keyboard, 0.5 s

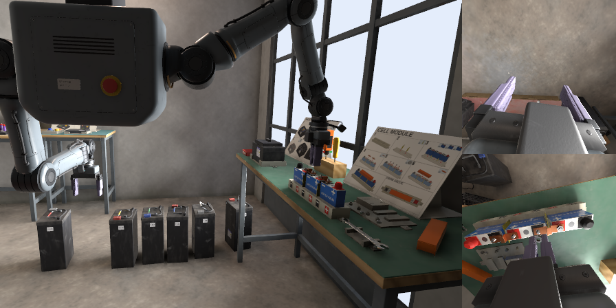R 327 215 1024, 0 100 0, -20 0 98, 12. L -629 424 1188, 0 100 0, 100 0 6, 94. Base. Camera 1175, 1 19 98, 100 -3 0

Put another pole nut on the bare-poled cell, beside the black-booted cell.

R> f18 s1 x12
